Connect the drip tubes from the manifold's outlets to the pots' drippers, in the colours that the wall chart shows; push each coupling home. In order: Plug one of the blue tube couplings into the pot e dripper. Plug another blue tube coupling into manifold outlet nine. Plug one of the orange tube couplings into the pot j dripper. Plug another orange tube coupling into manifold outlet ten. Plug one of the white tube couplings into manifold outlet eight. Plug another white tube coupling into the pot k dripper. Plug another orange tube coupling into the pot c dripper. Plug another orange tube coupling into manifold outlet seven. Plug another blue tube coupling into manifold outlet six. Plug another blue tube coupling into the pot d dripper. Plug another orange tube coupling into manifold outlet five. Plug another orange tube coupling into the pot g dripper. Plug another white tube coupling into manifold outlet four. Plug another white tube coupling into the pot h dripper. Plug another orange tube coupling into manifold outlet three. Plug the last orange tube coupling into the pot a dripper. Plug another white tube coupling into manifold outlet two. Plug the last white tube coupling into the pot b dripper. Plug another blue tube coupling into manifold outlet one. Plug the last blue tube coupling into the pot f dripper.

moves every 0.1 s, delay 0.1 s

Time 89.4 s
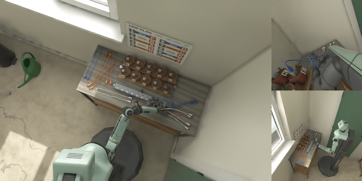C576 R542865325555538574580500440000t523543629i525570631m508554576r486552567e448852223

R500508500
R500507500
R500506500t500505498i501495498
Rt500506497i501494497
Rt499505498i500495498
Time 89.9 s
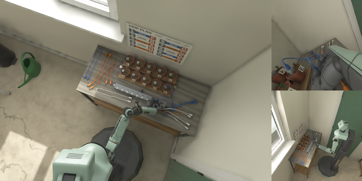C576 R542869325555538574580500440000t523543629i525570631m508554576r486552567e448852222

Rt500503499
Rt500503500i500498500
R500500500t500499502i500500502m500498514r501497512
Rt499495502i499505502m500498510r501497509
R499498498t499491501i499508501r500499507
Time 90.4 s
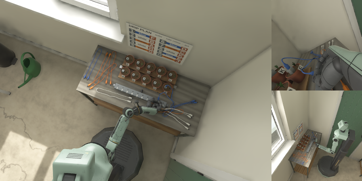C576 R542869325555538574580501440000t523548628i525565630m508552583r486549573e448852223

R498495496t499489500i498510500m500500503r500500504
R497492494t500490500i499509500m500500503
R497490493499500500500i499506500
R498491494494500501500
R499493495489500503500m500500501
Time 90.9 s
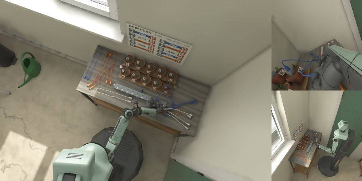C576 R541866323555539574580500440011t522535628i523577631m508552589r487549580e447852220

R499494497485500504500
R499495499483499504500
R499497501483498505500
R500498502483497506500
R501499503482497506500
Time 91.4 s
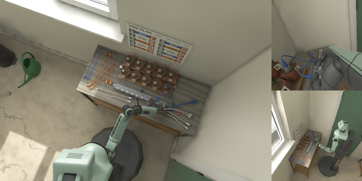C576 R540864321550561561581490443012t522534629i523578630m508552590r487549580e449852225

R502499504483496506500
R502499505483496507500
R502499504483496508500
R502500504484495509500
R502500503485495509500
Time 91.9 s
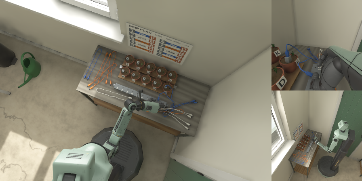C576 R541865322535586538588484455012t522534629i523578630m508552590r487549580e456852240

R502499502485495509500
R502500502484495509500
R502500503485495509500
R503499503485494510500
R503500502486494510500
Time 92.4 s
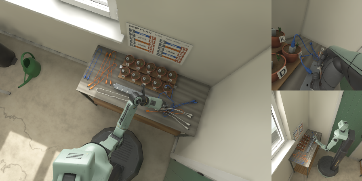C576 R541865322519597516594487467012t522534629i523578630m508552590r487549580e462850250

R503500501486495509500
R502500501488496509500
R502500501490496508500
R502500501492497506500
R501500500494498504500
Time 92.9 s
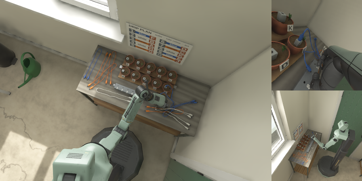C576 R541866322500600491598498479012t522534629i523578630m508552590r487549580e471845263

R500500500
hold
hold
hold
R501503504500499500500
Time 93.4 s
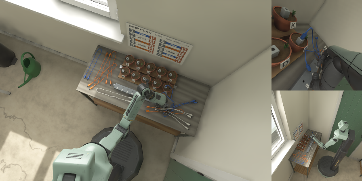C576 R541866322498599487598500480012t522534629i523578630m508552590r487549580e472845264

R503506509499499500500
R504509512499499500500
R503511513499499500500
R502510510
R501506506
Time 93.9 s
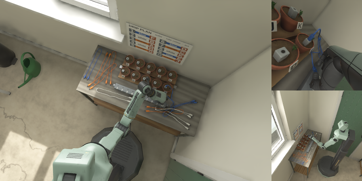C576 R543870327497599485598500482012t522534629i523578630m508552590r487549580e473844267

R500503503
hold
hold
Rt500502500i500498500
Rt500505500i501495500
hold
